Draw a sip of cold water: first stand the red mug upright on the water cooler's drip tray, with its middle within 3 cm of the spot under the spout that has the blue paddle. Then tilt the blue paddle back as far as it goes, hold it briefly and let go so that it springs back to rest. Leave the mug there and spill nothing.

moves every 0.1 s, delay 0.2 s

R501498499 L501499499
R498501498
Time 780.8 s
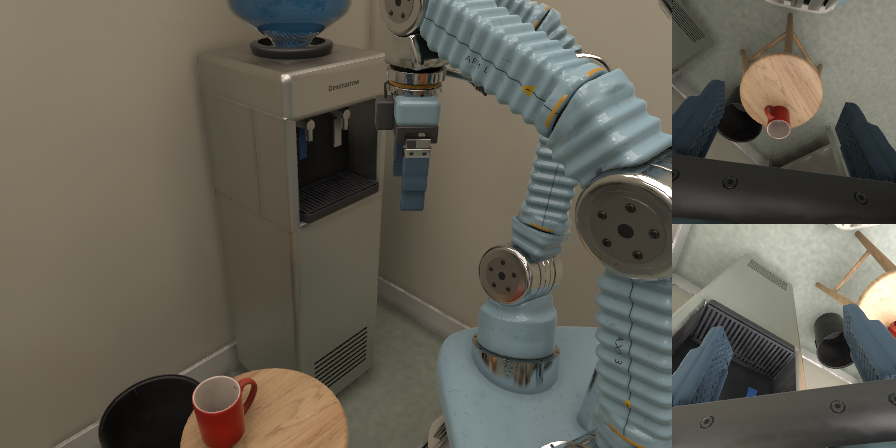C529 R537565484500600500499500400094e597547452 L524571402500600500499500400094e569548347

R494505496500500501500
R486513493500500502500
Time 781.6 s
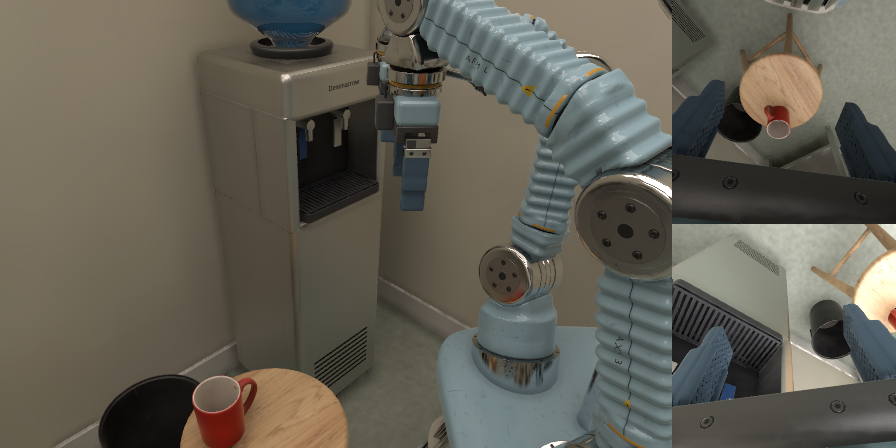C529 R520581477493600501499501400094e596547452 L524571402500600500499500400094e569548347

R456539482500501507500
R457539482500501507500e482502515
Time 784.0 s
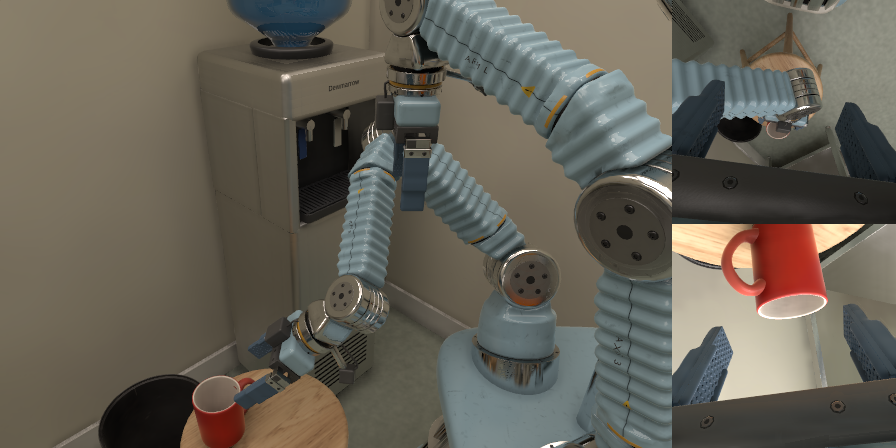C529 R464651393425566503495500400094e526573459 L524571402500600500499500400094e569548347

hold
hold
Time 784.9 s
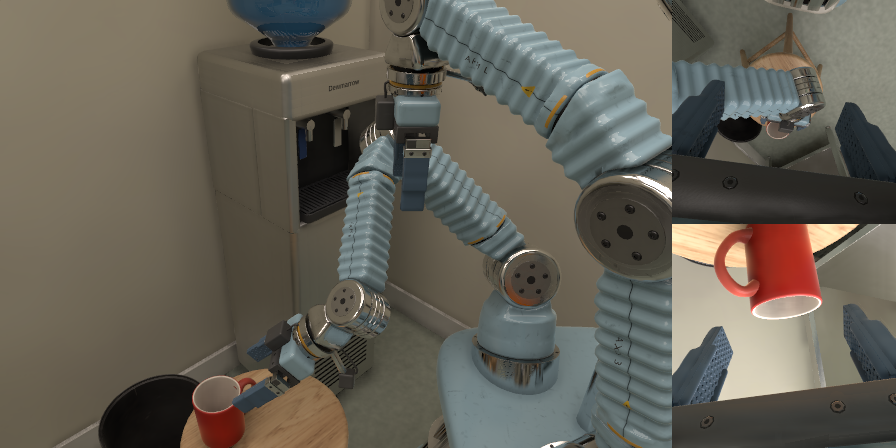C529 R464651393425566503496500400094e526573458 L524571402500600500499500400094e569548347

R493505500
R486511500
R481515500
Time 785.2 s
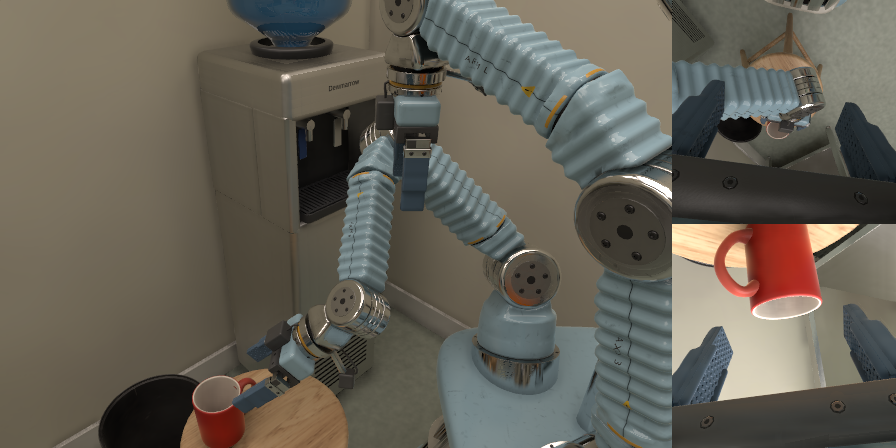C529 R463652393425566503496500400094e525574458 L524571402500600500499500400094e569548347

R477520500
R475520500
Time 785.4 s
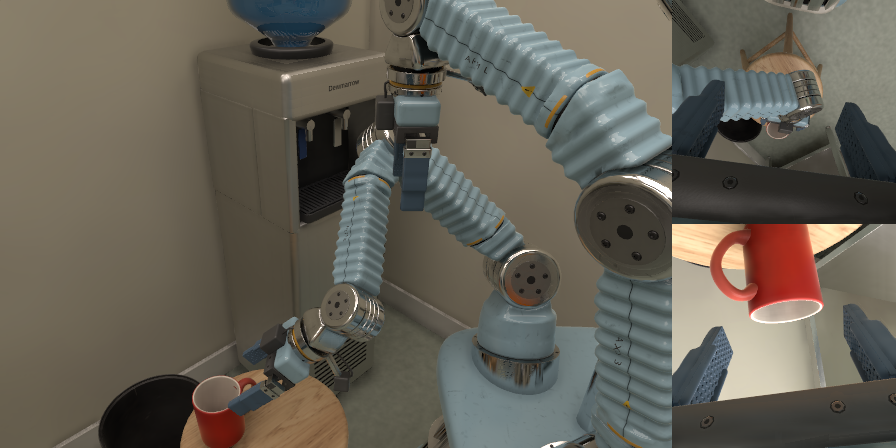C529 R459655393425566504495500400094e523576458 L524571402500600500499500400094e569548347

R478517501
R484512501
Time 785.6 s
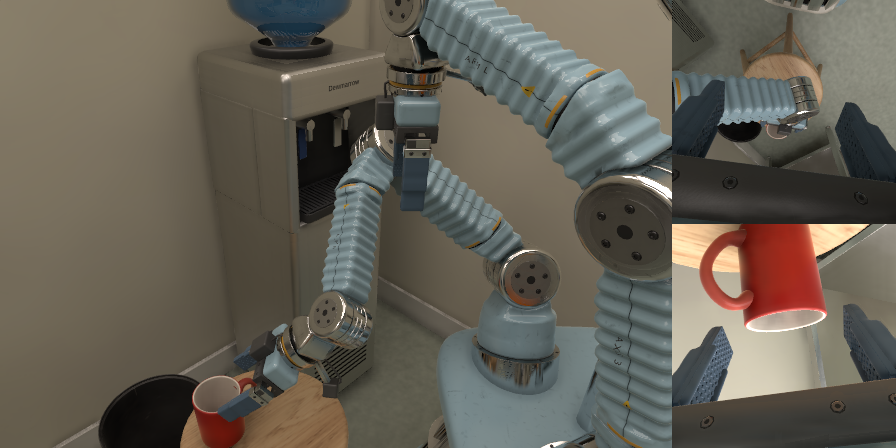C529 R455659393425566504495500400094e519580457 L524571402500600500499500400094e569548347

R490508501
R495504500
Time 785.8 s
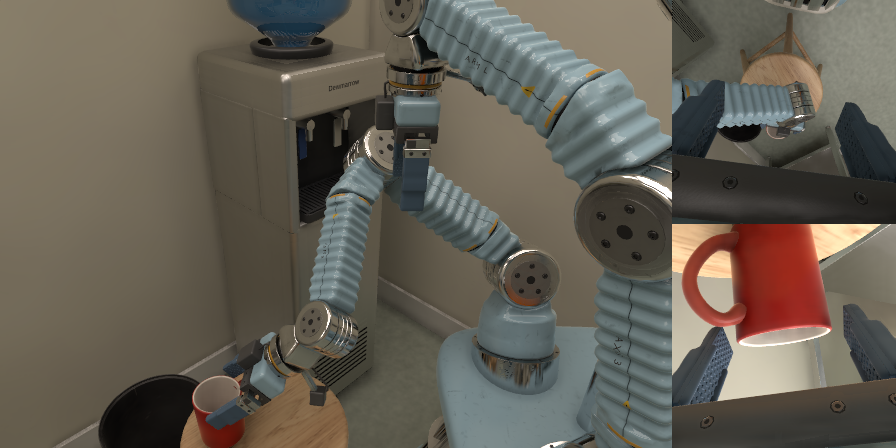C529 R451662393425566504495500400094e517583456 L524571402500600500499500400094e569548347

R498501500
hold
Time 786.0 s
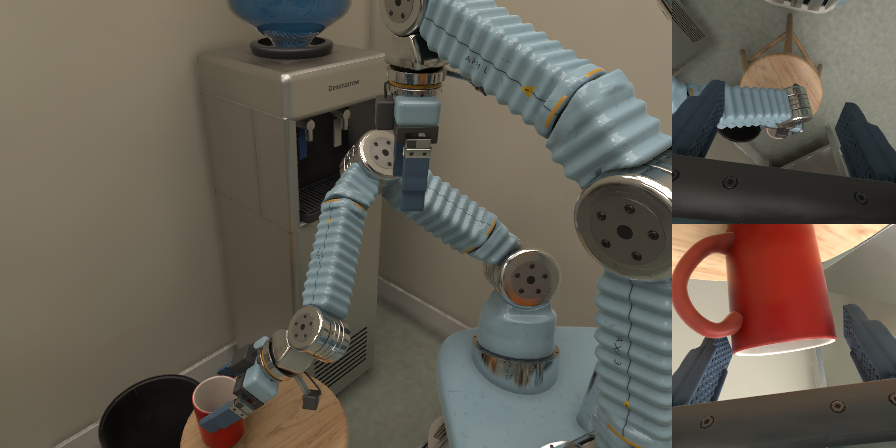C529 R449664393425566503496500400094e516584456 L524571402500600500499500400094e569548347

R500498500
R500498500500500500460
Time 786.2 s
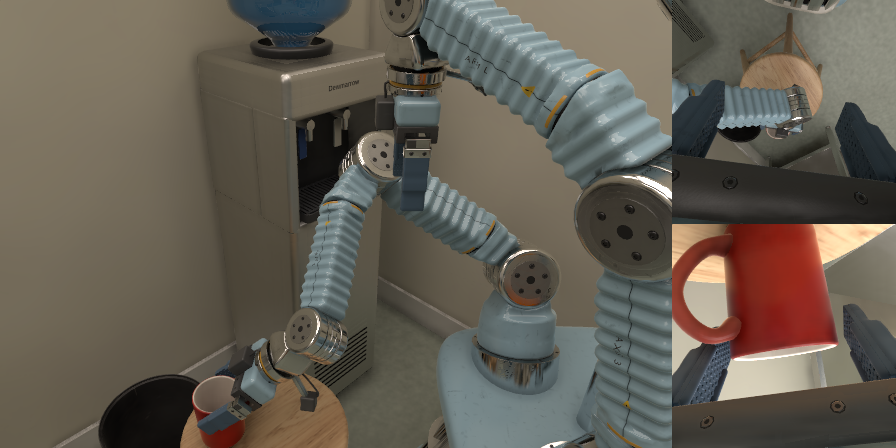C529 R449664393425566503496500400094e516584456 L524571402500600500499500400094e569548347

R500498500500500500460
R501498500500500500460
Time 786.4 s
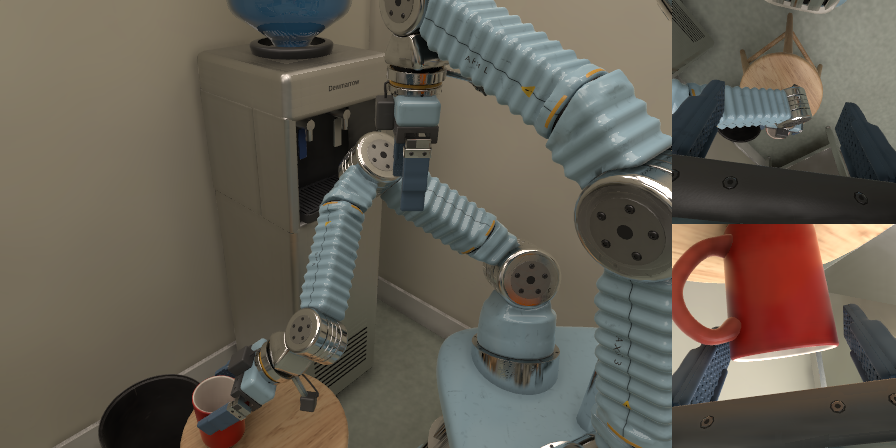C529 R449664393425566503496500400094e516584456 L524571402500600500499500400094e569548347

R501498499500500500490
R501498499500500500490
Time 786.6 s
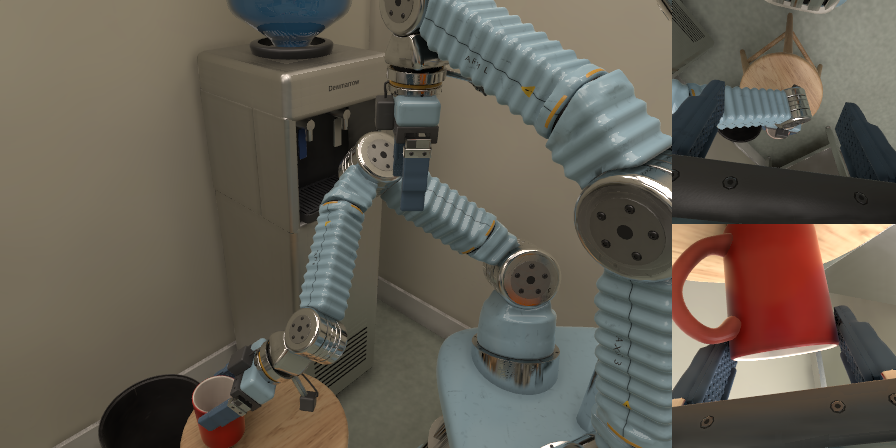C529 R449664393425566503496500400079e516584456 L524571402500600500499500400094e569548347

R501498499500500500490
hold
hold
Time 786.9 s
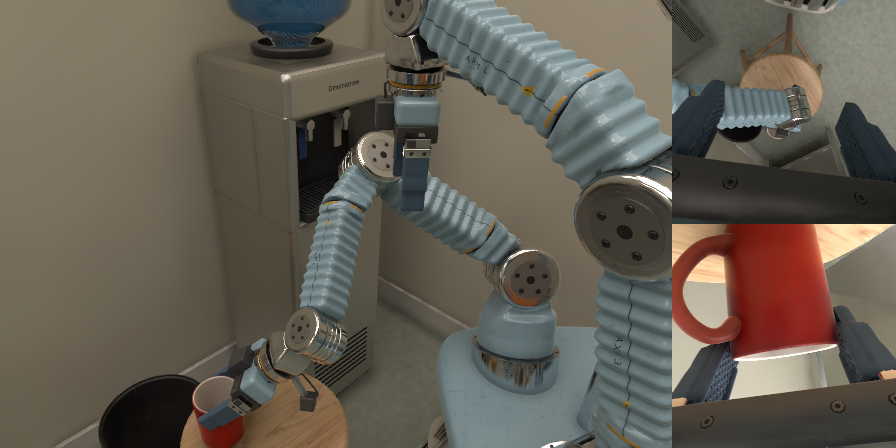C529 R449664393425566503495500400078e516584456 L524571402500600500499500400094e569548347

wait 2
R501494501
R502488503
R505479508
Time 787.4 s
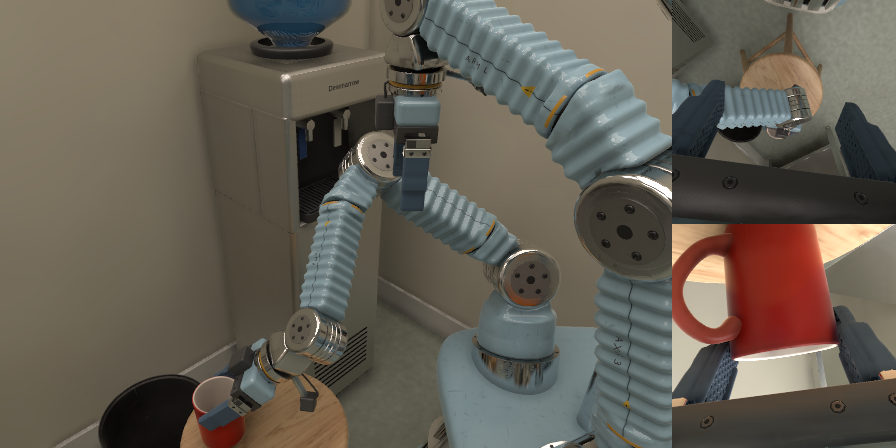C529 R449664393425566503496500400078e516584456 L524571402500600500499500400094e569548347

R508474515
R513468525
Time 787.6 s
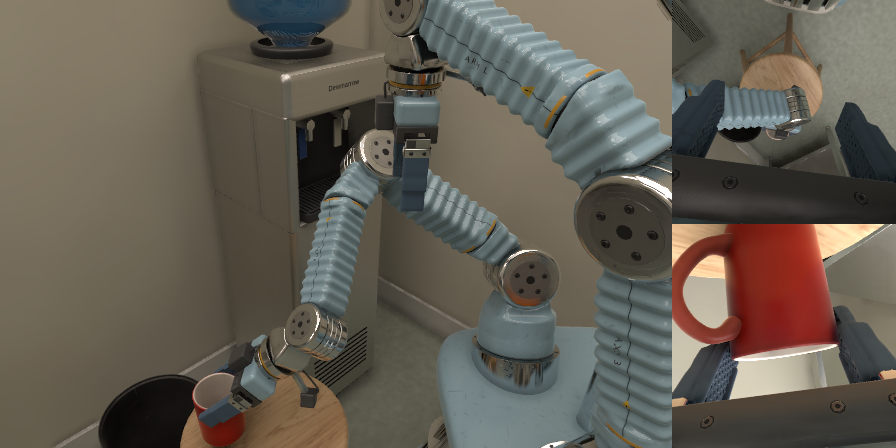C529 R450660395425566503496500400078e518582457 L524571402500600500499500400094e569548347

R517467534500501500500
R521467542e540471529
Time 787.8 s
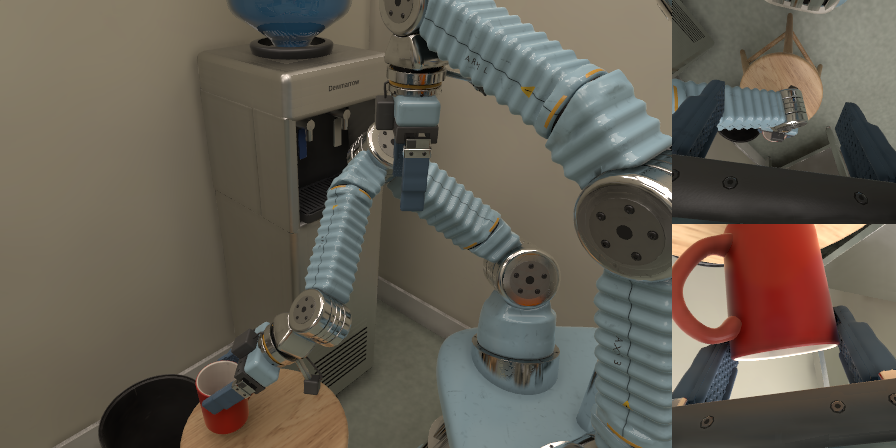C529 R451655399425566503496500400078e523577461 L524571402500600500499500400094e569548347

R522469546501502501500e546471529
R523470548
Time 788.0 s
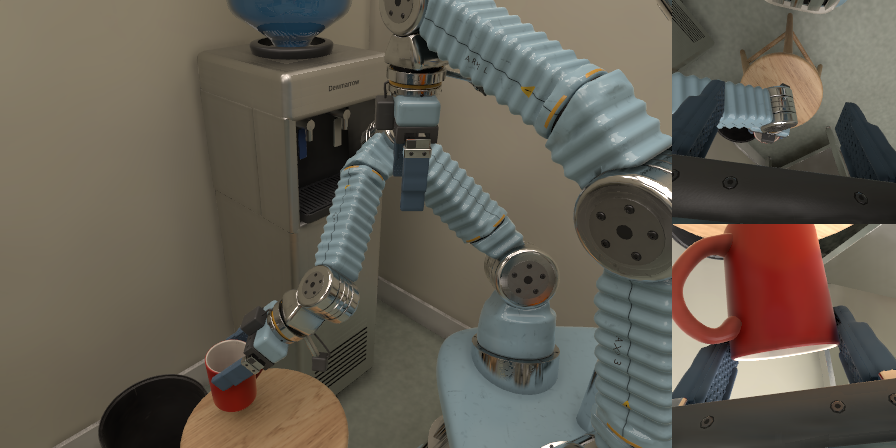C529 R455649407425566503495499400078e531571467 L524571402500600500499500400094e569548347

R524470549
R524469549500502500500
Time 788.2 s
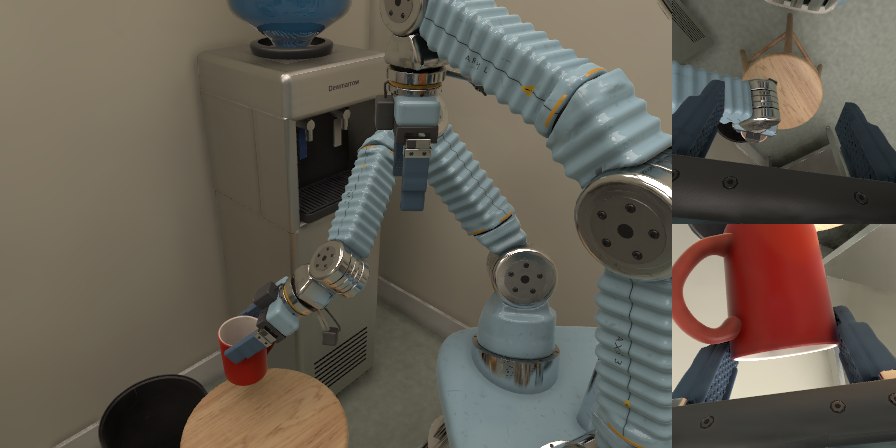C529 R460644416424565504494500400078e541565472 L524571402500600500499500400094e569548347

R523469548
R523469548
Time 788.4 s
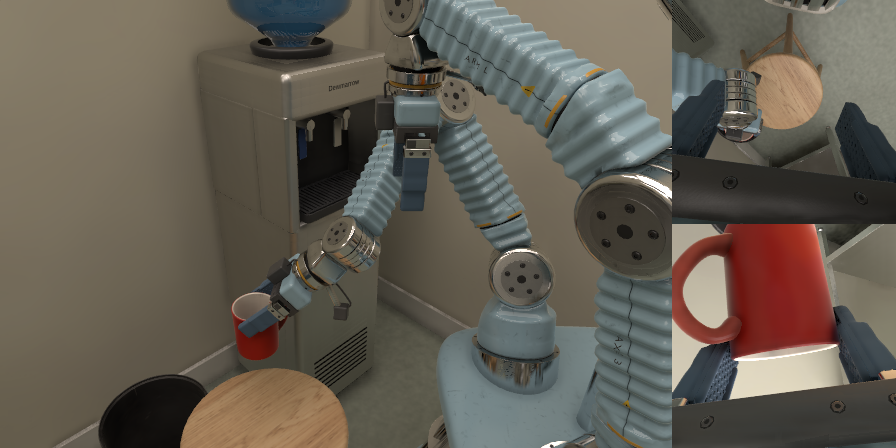C529 R464638426425565505493500400078e554559475 L524571402500600500499500400094e569548347

R524470549501501500500
R527472549501502500500
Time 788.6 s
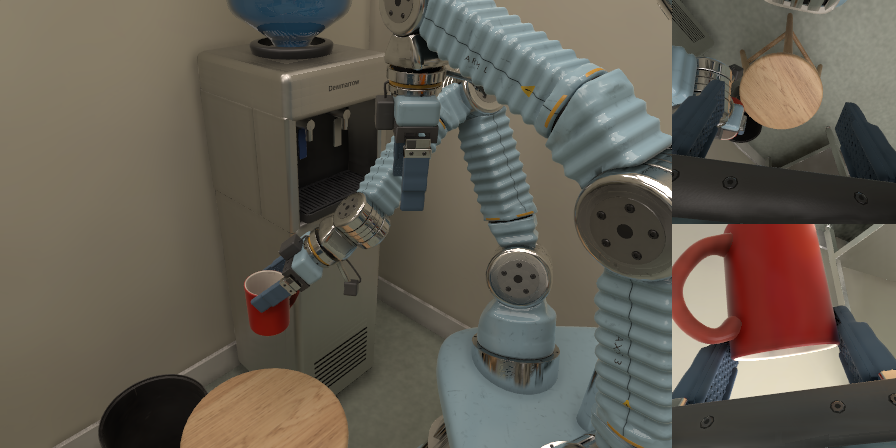C529 R468633435425566505493499400078e568553473 L524571402500600500499500400094e569548347

R529473547
R531474545500502500500
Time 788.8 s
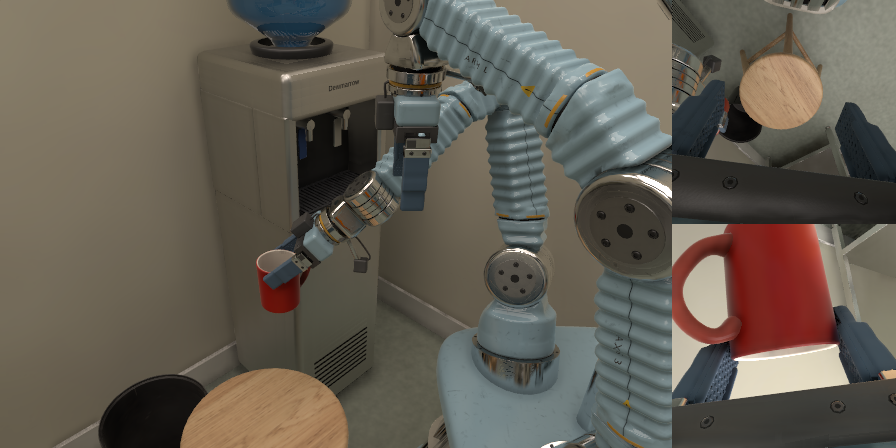C529 R473627445425566506492500400078e582550468 L524571402500600500499500400094e569548347

R533473545
R535474545500502500500
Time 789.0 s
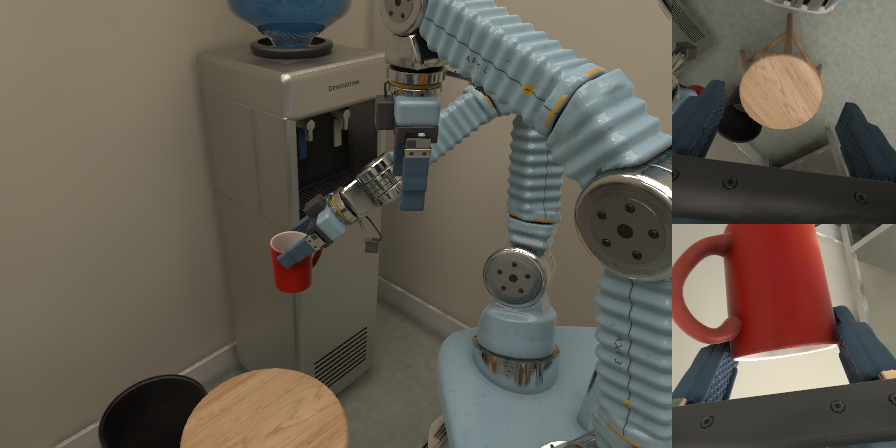C529 R479623454425566507491500400078e594548463 L524571402500600500499500400094e569548347

R537476545
R537478544501502500500
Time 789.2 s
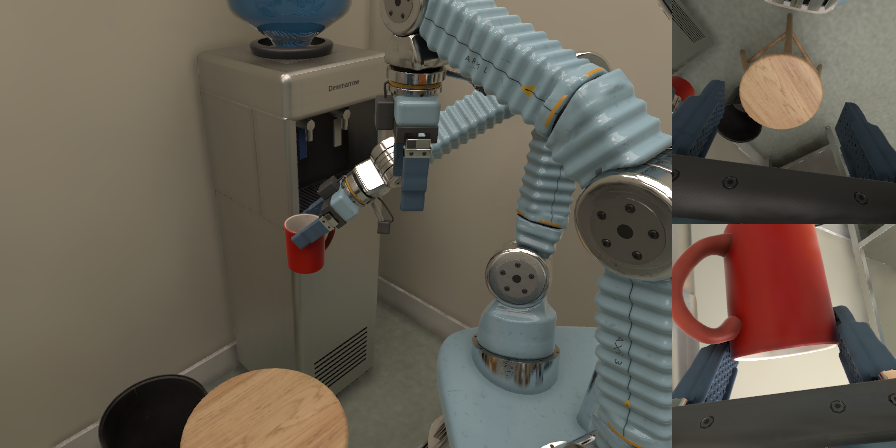C529 R485618463425566507490500401078e604550463 L524571402500600500499500400094e569548347

R537479543
R537478544500501500500
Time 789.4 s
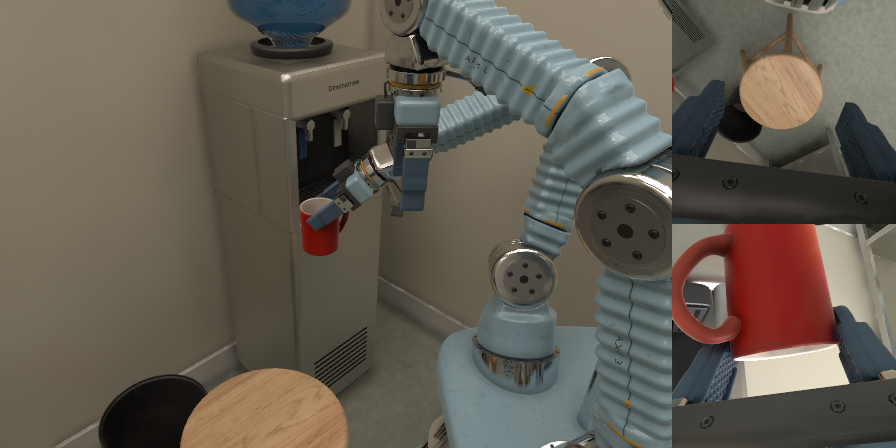C529 R493614472425566508489500401078e614553466 L524571402500600500499500400094e569548347

R536478543500501500500
R533480539
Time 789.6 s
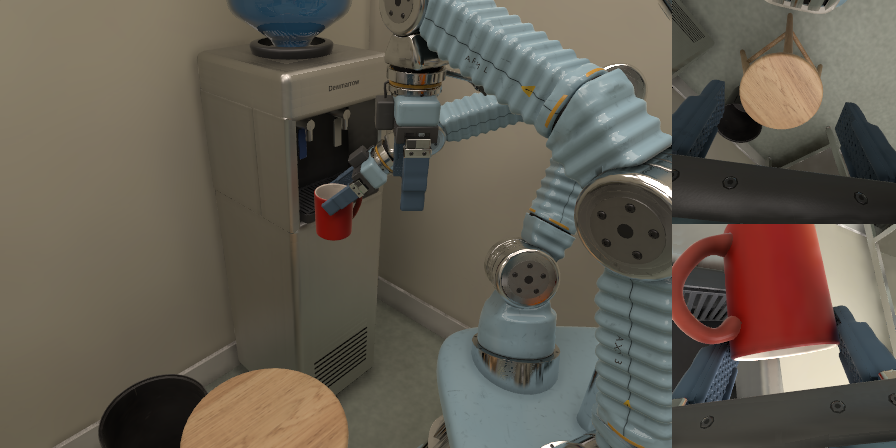C529 R500610481425565509488500401078e623558470 L524571402500600500499500400094e569548347

R529483533500502500500e526521511
R522487525e518516509
